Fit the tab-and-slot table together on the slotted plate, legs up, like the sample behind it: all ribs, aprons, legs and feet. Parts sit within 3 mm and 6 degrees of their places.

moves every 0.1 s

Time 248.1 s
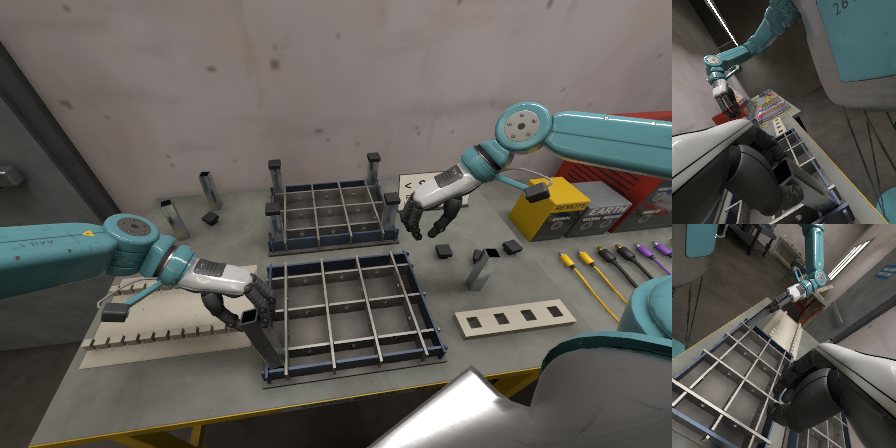C544 R543595345500600500400500496011t516534624i521560625m504560625e618538301 L465612307530593478405527482024t515474624i521435625m505434625e407537262 E469544

L499499501502500504500e496499497
L505498496506500508500
L511498492509500511500e496479495
L514498489510499513500e497477495
L516501488510499513500e504476499
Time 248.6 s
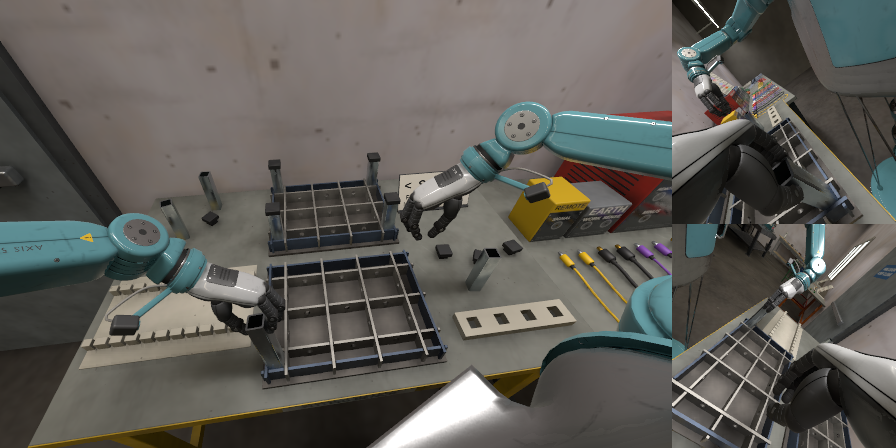C544 R543595345500600500400500496011t516534624i521560625m504560625e618538301 L468613305516598488402514484024t515474624i521435625m505434625e405531260 E469544

L515504488509500513500e510479503
L511510491506501508500e507492505
L506514495e502508503
L502515498e498516502
L501514499e498514501
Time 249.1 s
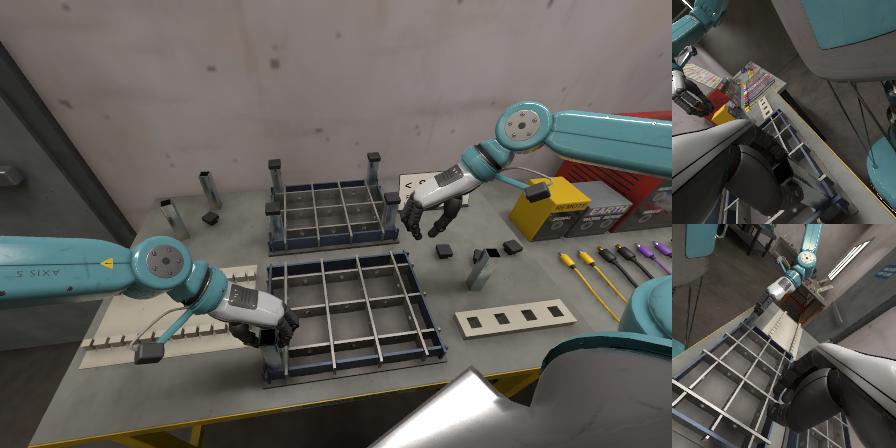C544 R543595345500600500400500497011t516534624i521560625m504560625e618538301 L473619302504600496401504485024t515474624i521435625m505434625e408529261 E469544

L501510499e499511501
L501506500e498509500
hold
hold
hold
hold
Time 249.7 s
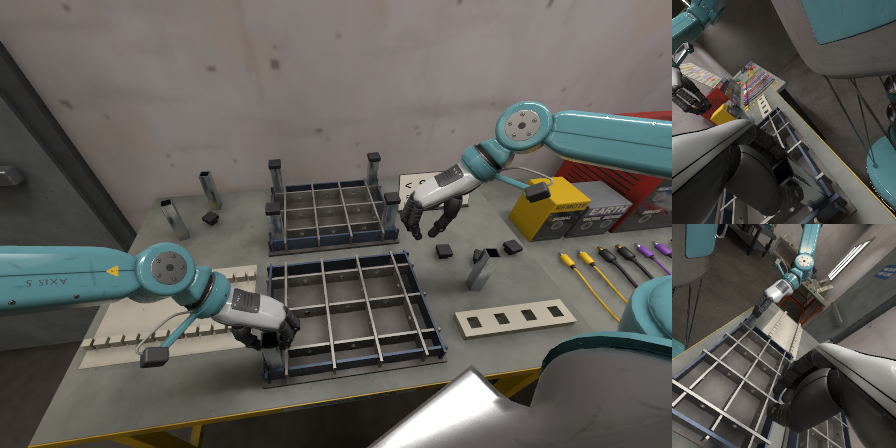C544 R543595345500600500400500497011t516534624i521560625m504560625e618538301 L473621302504600497401504485024t515474624i521435625m505434625e407532261 E469544

L500503500t502483495i500512496m500506498
Lt501494499i500504499m500502500
Lt500501500i500499500m500499500
Lt500501500i500498500m500498500
Lt500501500i500498500m500498500
Lt500501500i500498500m500497500
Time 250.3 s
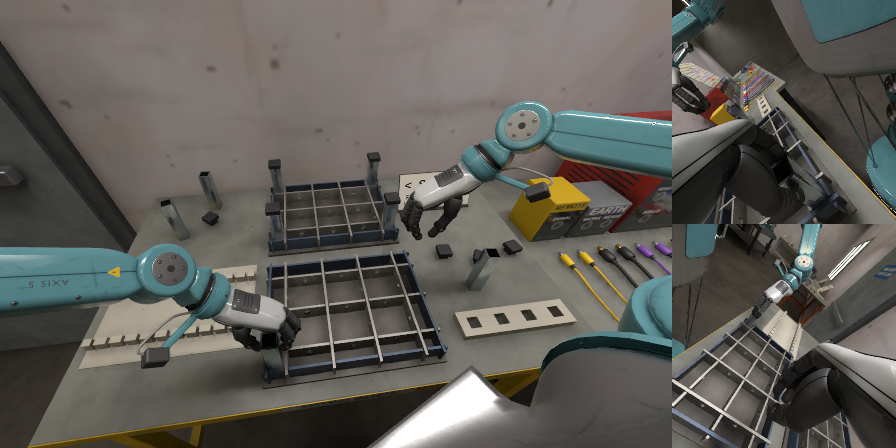C544 R543595345500600500400500496011t516534624i521560625m504560625e618538301 L473621302505600497401504485029t515477624i521432625m505432625e407533261 E469544

Lt500505500i500494500m500494500
Lt500509500i500491500m500491500
Lt500507500i500492500
Lt500503500
hold
Lm499500500
L500499500
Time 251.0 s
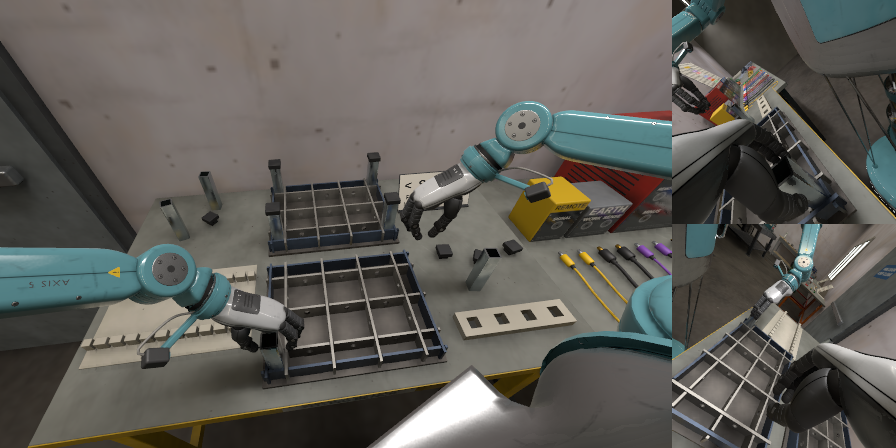C544 R543595345500600500400500496011t516534624i521560625m504560625e618538301 L473621302505600497401504485046t515484624i521423625m505423626e407533261 E469544

L499493500e498496498
L498486499e494494495
L494474498e489487490
L487465497500499500500
L472465494500497501500
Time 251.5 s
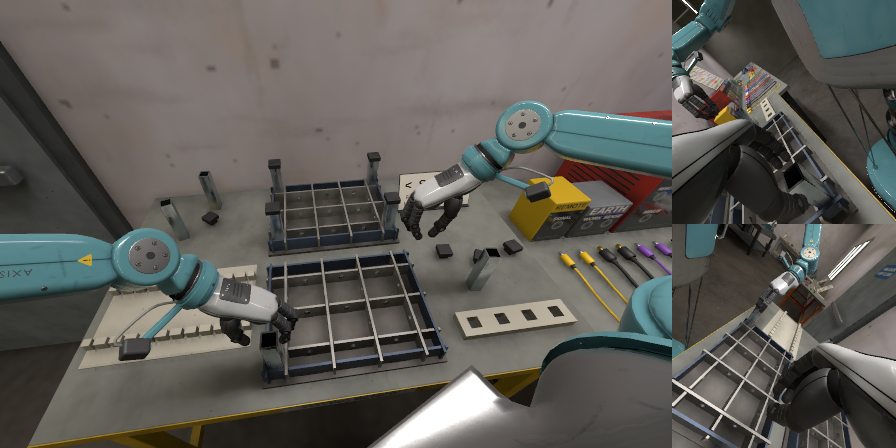C544 R543595345500600500400500496011t516534624i521560625m504560625e618538301 L471613301505600497401504485046t515484624i521423625m504423626e403527257 E469544

L459472490500494501500
L450483487500493501500
L446490487500493501500
L445494487500493501500
L446494487500493501500
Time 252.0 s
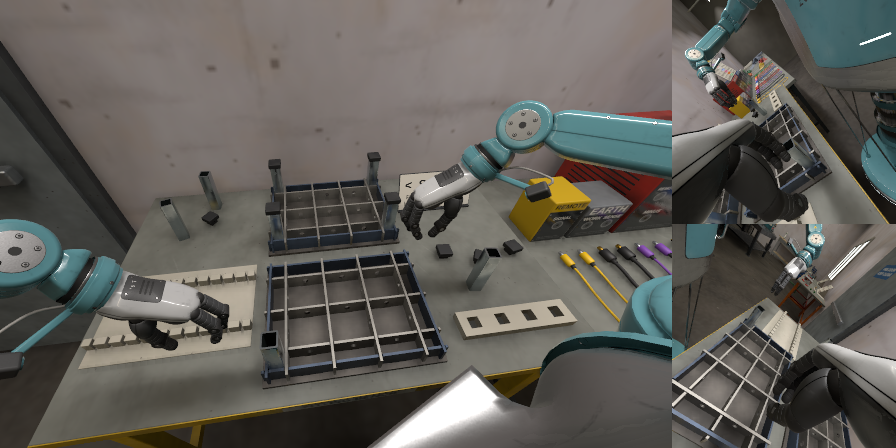C544 R543595345500600500400500496011t516534624i521560625m504560625e618538301 L445602295503600498404503473046t515484624i521423625m504423626e389520239 E469544

L446494487500494501500
L446494487500494501500e478510459
L445494487500494501500e480516460
L445495487500493501500e484516462
L445494487500493501500
